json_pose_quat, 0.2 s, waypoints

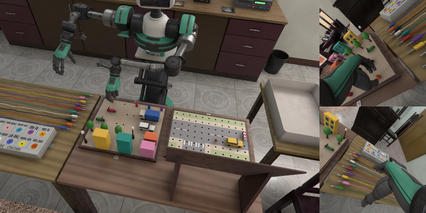R 460 -422 1023, 1 0 -100, 98 -17 1, 96, tips 15 -12 123, 21 106 124, 4 106 125, -13 107 122, -28 104 102. L 478 -169 864, 0 0 -100, -100 -3 0, 25, tips 15 -27 124, 24 -67 125, 6 -67 126, -10 -40 66, -22 -39 59. Base. Camera 1331 264 1790, -67 -10 -73, -21 98 5
{"right": {"position": [0.460, -0.422, 1.023], "rotation": [0.004, 0.766, 0.643, 0.004], "gripper": 0.096, "thumb": [0.015, -0.012, 0.123], "index": [0.021, 0.106, 0.124], "middle": [0.004, 0.106, 0.125], "ring": [-0.013, 0.107, 0.122], "little": [-0.028, 0.104, 0.102]}, "left": {"position": [0.478, -0.169, 0.864], "rotation": [0.002, -0.718, 0.696, -0.001], "gripper": 0.025, "thumb": [0.015, -0.027, 0.124], "index": [0.024, -0.067, 0.125], "middle": [0.006, -0.067, 0.126], "ring": [-0.010, -0.040, 0.066], "little": [-0.022, -0.039, 0.059]}, "base": [0.000, 0.000, 0.000]}

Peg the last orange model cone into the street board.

{"right": {"position": [0.460, -0.422, 1.024]}, "left": {"position": [0.478, -0.169, 0.862], "thumb": [0.015, -0.027, 0.125], "little": [-0.021, -0.039, 0.060]}}
